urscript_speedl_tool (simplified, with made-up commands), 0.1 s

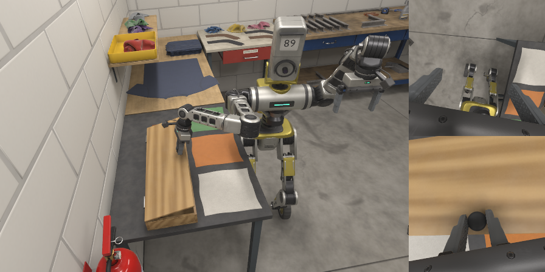R -165 834 953, -25 96 -12, -31 4 95, 30. L 481 505 759, 0 100 0, -100 0 -2, 110. Base. Camera 1793, -3 62 78, 100 5 0

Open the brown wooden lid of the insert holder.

right: speedl(in_tool([0.083, 0.003, -0.088, 0.08, -0.10, 0.07]), a=5)
right: rq_move(201)
left: speedl(in_tool([0.000, 0.000, 0.000, 0.00, 0.00, 0.00]), a=5)
left: rq_move(0)
set_base([0.000, 0.000, 0.00])
